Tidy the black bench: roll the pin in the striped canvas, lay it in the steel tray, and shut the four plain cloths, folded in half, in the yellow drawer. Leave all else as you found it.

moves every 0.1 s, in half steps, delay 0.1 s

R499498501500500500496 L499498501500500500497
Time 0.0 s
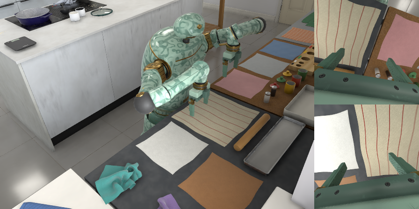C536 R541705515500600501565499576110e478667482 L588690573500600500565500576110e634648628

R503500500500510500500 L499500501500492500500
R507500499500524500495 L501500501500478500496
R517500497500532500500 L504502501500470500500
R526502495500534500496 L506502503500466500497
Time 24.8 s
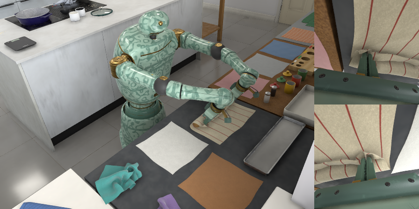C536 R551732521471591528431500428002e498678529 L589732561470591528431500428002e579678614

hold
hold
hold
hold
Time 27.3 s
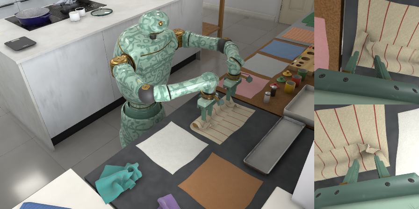C536 R551723521501600498431500428043e480679514 L589723560501600499431500428043e593678632

R488494523479500479504 L476494510478500477504
R488494523478500477500 L474494511479500479500
R488494523480500477503e470496487 L474494511479500479503
R487494524480500477500e472486488 L476494513479500479500e510496524
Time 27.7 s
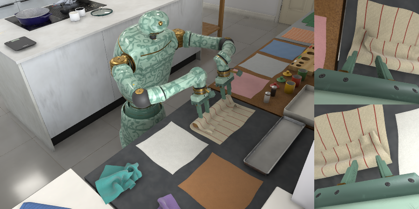C536 R549722526518597482430500428050e473681511 L584722562518597483431500428050e596681639

R487494524479498479503e477482491 L476494513480500477503e507484521
R487494521479498479500e482480493 L477494511480500477500e505478517
R489492520479500479504e486476494 L480494508479500479504e504476513
R491494517479500479500e492476497 L482494507479500479500e503474509
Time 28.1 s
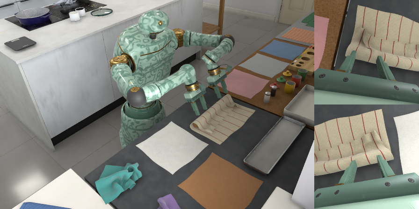C536 R547721530534589468431500428057e467678509 L579721564534588468431500428057e598679644

R493494513479500479503e494472500 L486494506479500479503e501472504
R494492508480500477500e499470501 L490494504479502479500e500474506
R499492507480500477500e503454506 L493494501479502479500e493450496
R500496503485500484500e507456507 L497494500486500486500e490444493
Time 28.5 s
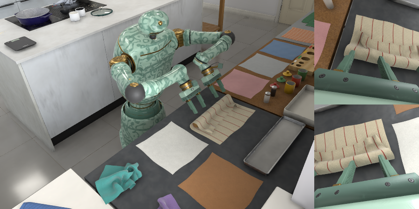C536 R545720532547576455431500428060e466672508 L577720565547575454431500428060e598673645

hold
L499500501499500499500
hold
hold
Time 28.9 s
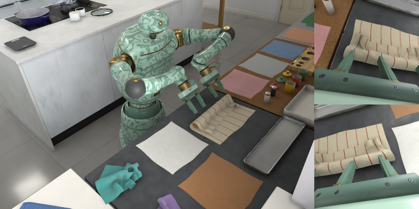C536 R546720533551571451431500428060e467666509 L576720565551571451431499428060e597666644

R506498494e501494501 L509500494
R516502485e503492503 L517502486e497492497
R526506475e506492503 L524506476e496486496
R531508469e507492504 L530508471e494486491
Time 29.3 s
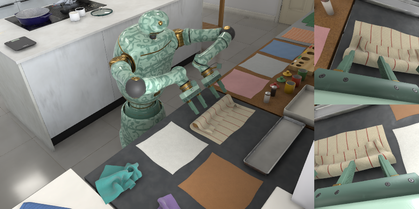C536 R548720530551571451431500428060e467665509 L579720563551571451431500428060e597666644

R531512469e510492504 L531510469e494492491
R530514471e508500503 L530512473500500500500e497500491
R523518478 L521518479
R516524485 L516524485
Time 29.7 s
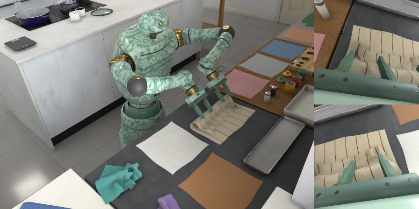C536 R555723524551571451431500428060e469664510 L585723557551571451431500428060e596664642

R511528489 L511528489
R509528494 L507528493
R503522500 L501524499
R496516504e504498501 L496518504e497500494
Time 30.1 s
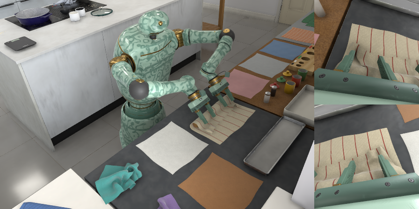C536 R557729522551571451431500428060e470669510 L588729554551571451431500428060e596668641

R494510506e504488504 L494510506e496488496
R493506507e503488503 L493504507e496486496
R487500510e499488501 L489498511
R484492515 L484492515
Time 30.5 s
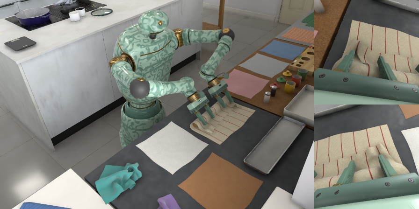C536 R556732523551571451431500428060e471668511 L586732555551571451431500428060e596667640

R481488518 L481488518
R480488520 L480488520
R480488517 L481490518
R480488517 L481488518
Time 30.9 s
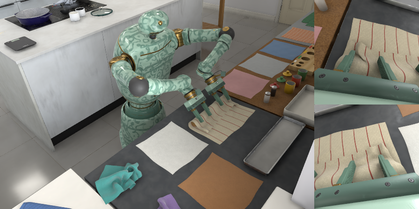C536 R552730526551571451431500428060e470665511 L583729559551571451431500428060e596665641

R481488518 L481488518
R481488518 L481488518
R483490517 L483490517
R483490517 L481490518
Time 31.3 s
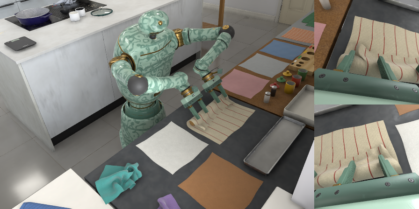C536 R548727530551571451431500428060e470663511 L579727563551571451431500428060e596663641

R481490518 L480490517
R480492520 L481492518
R480494520 L480494520
R481496518 L481496518
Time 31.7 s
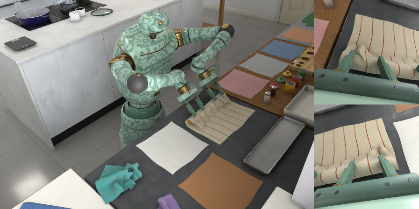C536 R544726534551571451431500428060e469661511 L575726567551571451431500428060e595661642

R489498511 L486498511
hold
R499500501
hold
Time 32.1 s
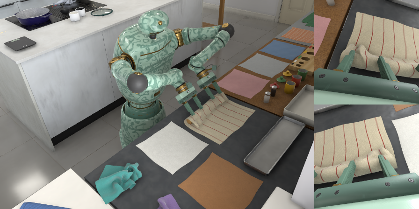C536 R543725536551571451431500428060e469660511 L573725568551571451431500428060e595660641

hold
R491500508 L493500507
R484500515 L486502514
R483502517e506488506 L481502518e496490493
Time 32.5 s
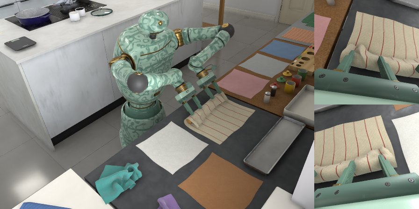C536 R541726537551571451431500428060e469660512 L572725569551571451431500428060e595660641

R484504515e507484507 L483504517e493486490
R484504515e507486507 L486506514e493488490
R486504514e507488507 L487506513e493488490
R489504511e507488507 L489504511e492486491
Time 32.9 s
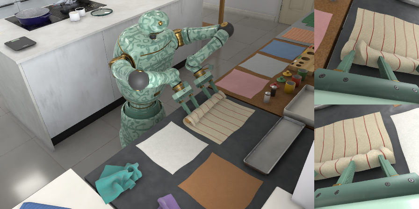C536 R538726540551571451431500428060e471658513 L569726573551571451431500428060e594657640

R490504510e507488507 L490504510e493488493
Re504492504
R497500503 L497500503
hold
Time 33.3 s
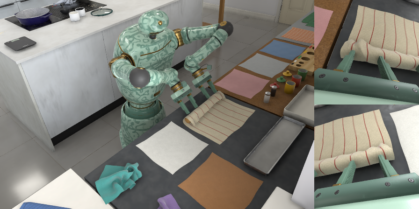C536 R536727541551571451431500428060e472656514 L567727574551571451431500428060e592655638

hold
R503496497 L503496497
R507494493 L507494493
R511494489 L511494489
R514492486 L514494486
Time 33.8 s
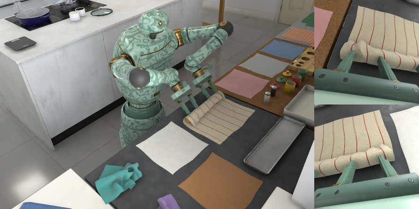C536 R537727541551571451431500428060e472656514 L568727573551571451431500428060e592655639

R519494485 L517494483
R519496485 L517494483
R517498483 L519496485
R516498482 L519498485
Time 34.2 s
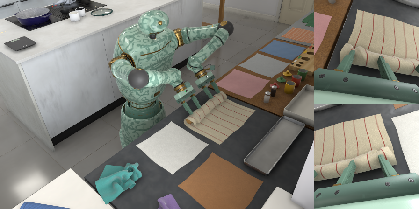C536 R541726537551571451431500428060e471656513 L571726570551571451431500428060e593656640

R517500480 L519500482
R519502482 L519504482
R517504483 L517504483
R516506485 L516506485
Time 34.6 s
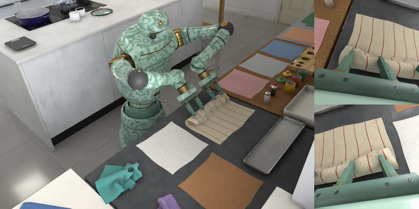C536 R545726533551571451431500428060e470657513 L575726566551571451431500428060e594657641

R517508483 L517508483
R517508483 L519508485
R517508486 L516508485
R516508485e503502500 L516508485
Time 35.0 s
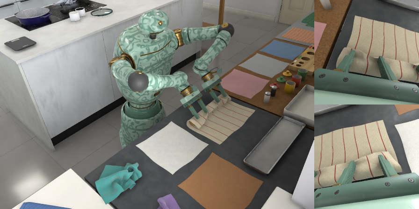C536 R549727530551571451431500428060e470660512 L579727562551571451431500428060e594659641

R516508485e503502500 L516508485
R516508485 L516508485
R516508485 L516508485
R516508485 L516508485
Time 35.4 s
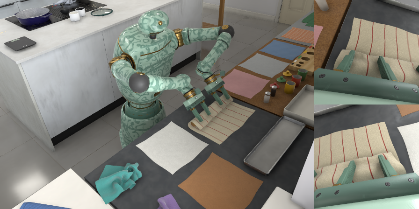C536 R552729526551571451431500428060e471661512 L583729559551571451431500428060e595662640

R516510485 L516508485e497506491
R516510485 L517508483e497506491
R517508483 L517508483e499508493
R517506486 L514508486
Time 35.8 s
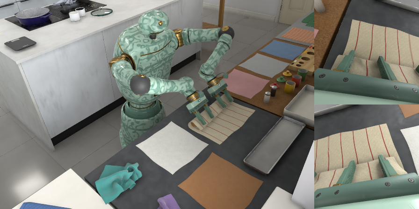C536 R556732523551571451431500428060e472664512 L587732555551571451431500428060e595664639

R513506490 L511506489
R507504493 L509504492
R504500496
hold
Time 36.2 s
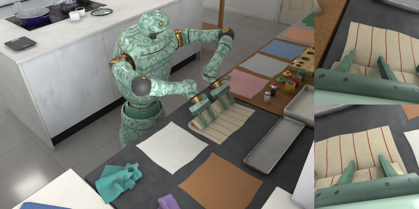C536 R559733520551571451431500428060e473666512 L590733552551571451431500428060e595665638

R499498501
hold
hold
R501492499 L501492499
R503486497 L503486497
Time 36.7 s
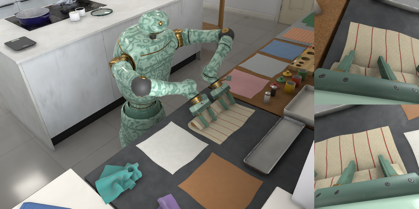C536 R559733520551571451431500428060e473666512 L590733552551571451431500428060e595665638

R503478497 L503478497
R501472499 L501472499
R496464504 L496464504
R489460511 L489460511
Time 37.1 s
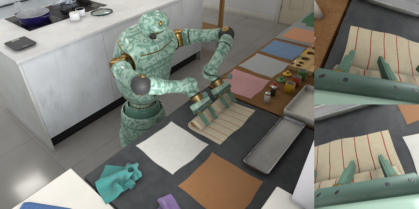C536 R560729519551571451431500428060e473664512 L590729552551571451431500428060e595663638

R481460518 L481460518
R477468522 L476468524
R471482525 L473480527
R469494531e494482503 L470492527
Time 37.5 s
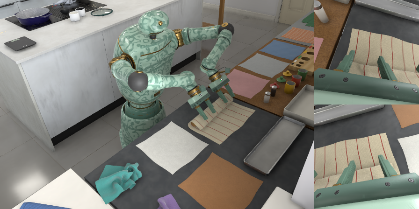C536 R556721522551571451431500428060e470658512 L587722555551571451431500428060e594658641

R467498532e496480504 L467498529
R467498532 L467500532
R473500527 L473500527
R479502518 L481500518
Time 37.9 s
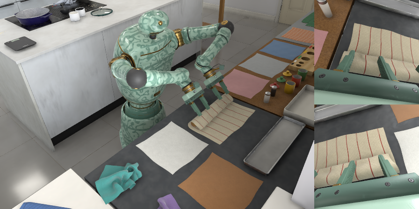C536 R549721530551571451431500428060e469655513 L579721562551571451431500428060e594655642

R490500510 L491500508
hold
hold
hold
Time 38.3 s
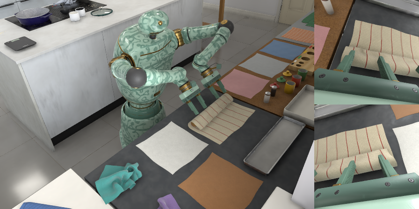C536 R547721531551571451431500428060e469654513 L578721564551571451431500428060e594655642

hold
R503502497510500510500 L501502499511500511500
R506504492521500521500 L506504494521500521500e501500504
R514506483525500526500 L514504486525500526500
R521506479524500527500 L521504479525500526500
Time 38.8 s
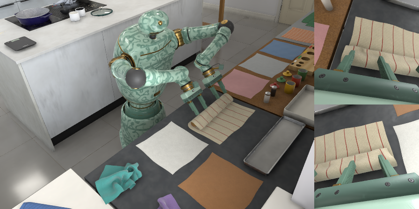C536 R548721530545578456431500428060e468655512 L579722563545578457431500428060e594655643

R526504475524500527500 L527504476525500526500
R529502472527500527500 L529502475524500527500
R526502475525500526500 L524502476524500527500
R521504479525500526500 L520504480525500526500
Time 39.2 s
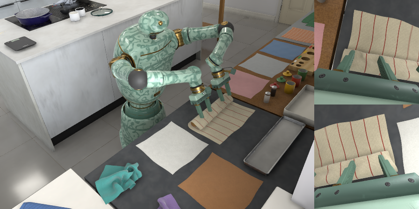C536 R553723525528592472431499428060e472657513 L584723558528592473431500428060e594657640

R519508482525500526500 L517510483524500524500
R516516485524500524500 L514516486524500524500
R513526487522500523500 L513524487524500524500
R510534490522500523500 L511532489521500524500
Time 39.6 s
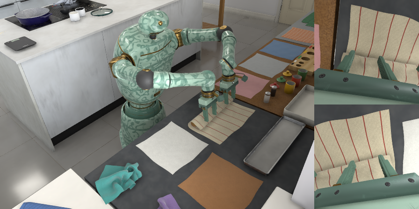C536 R558725521509599491431500428060e481660517 L588725554510599491431500428060e590660631

R507532493522500526500 L510534493522500523500
R504528496522500523500 L506530497521500521500
R500522500513500513500 L499522501513500513500
R496518504 L496516504504500504500
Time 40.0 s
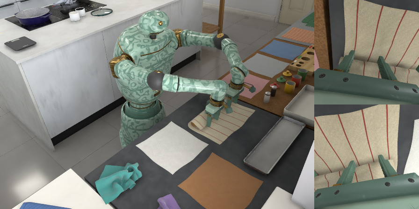C536 R559732519491599508431500428060e492667525 L590732552492599508431500428060e584667619

R491512506 L494510506
R490508507 L491508508
R489504508 L489506511
R486500514 L486500514
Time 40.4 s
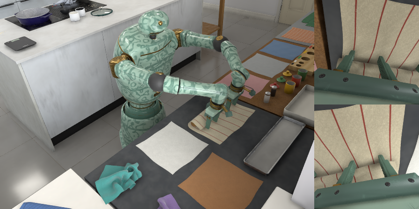C536 R558735521490599510431500428060e492669524 L589735553490599510431500428060e584669619

R483498517 L483498517
R480498520 L480498520
R480498520 L479498521
R480496520 L480498520
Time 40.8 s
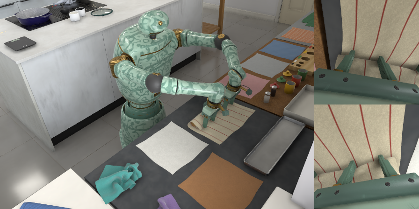C536 R555736524490599509431500428060e489668521 L585736557490599510431500428060e586668623

R481498518 L481498518
R483500517 L483498517
R483500517 L484498515
R481498515 L484498515
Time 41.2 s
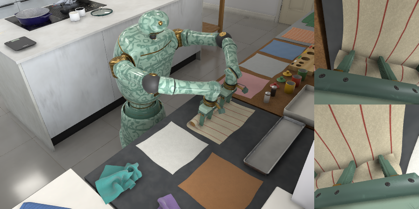C536 R551736527490599509431500428060e485667519 L581735560490599509431500428060e589667627

R484498515 L484498515
R487498513 L486500514
R490498510 L490500510
R493498507 L493498507
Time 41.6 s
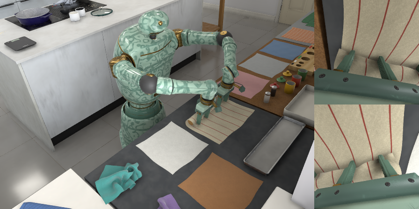C536 R548736530490599509431500428060e482666517 L578735563490599509431500428060e590666629

hold
hold
hold
hold
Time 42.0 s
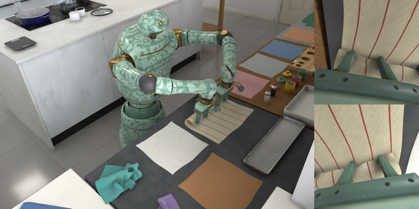C536 R547735531490599509431500428060e482666517 L578735564490599510431500428060e591666630

R501498499 L501498499
R504494496 L504494496499500499500
R504484496493500493500 L503486494493500493500
R503474497486500486500 L501474496486500486500
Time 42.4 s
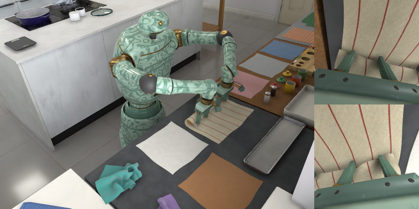C536 R548735530490599509431500428060e482666517 L578735563491599509431500428060e591666630

R501464499483500480500 L501462499483500483500
R500460500483500480500 L501460499482500481500
R500464500483500483500 L500464500482500481500
R500472500482500481500 L499472501482500481500
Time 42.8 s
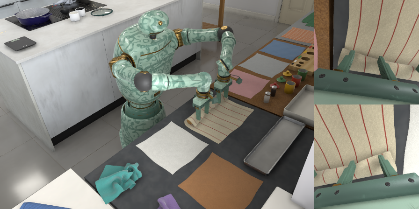C536 R548727530504600497431500428060e477661515 L579728563504600496431500428060e592661634

R497484503479500479500 L497484506480500480500
R493492507478500477500 L493492507479500476500
R486496514476500476500 L486496514478500474500
R480494520476500476500 L480496520476500476500
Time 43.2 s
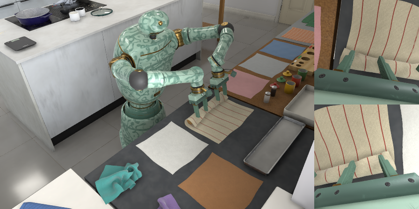C536 R548725531519596481431500428060e471658513 L578724564520596481431500428060e594658640

R476494524476500476500 L477494522476500476500e500480517
R476494524476500476500 L476494524476500476500
R477494522478500474500 L476494521476500476500
R480496520478500474500e503480509 L479496521476500476500
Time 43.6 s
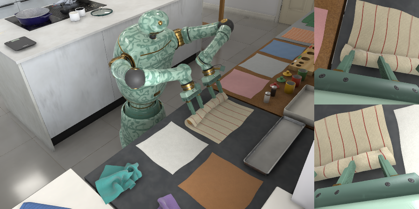C536 R543723535536586465431500428060e467655512 L573723568536586464431500428060e594654644

R486494514476500476500e513478513 L486494514478500474500
R491492508478500477500 L491492508479500476500
R496496504486500486500 L496496504486500486500
hold
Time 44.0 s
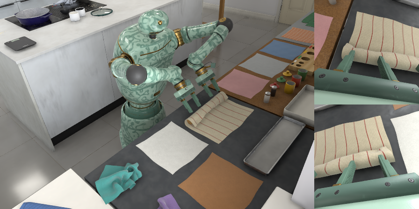C536 R540723538550572452431500428060e469651514 L570722571550572451430500428060e592651641

hold
hold
R501504499 L501504499
R503508497 L501510499
R504514496 L503514497
